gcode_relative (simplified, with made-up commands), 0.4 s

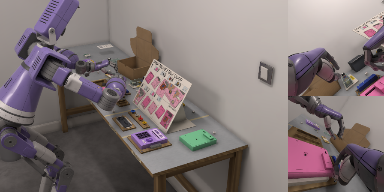R 543 60 43, 20 32 -92, 50 78 38, 0, tips 18 39 106, 20 52 108, 7 43 69, -10 41 62. L 559 181 116, 73 -17 -66, -65 15 -75, 11, tips 15 -34 125, 21 -60 125, 1 -61 127, -13 -60 122. Base. Camera -345 -2072 1122, 40 81 -44, 90 -45 0

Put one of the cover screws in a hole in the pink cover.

T1 G91 G1 X0.1 Y-0.3 Z0.2 A0.9 B-0.5 C0.0 S0.0
T2 G91 G1 X0.0 Y0.0 Z0.0 A0.0 B0.0 C0.0 S11.9
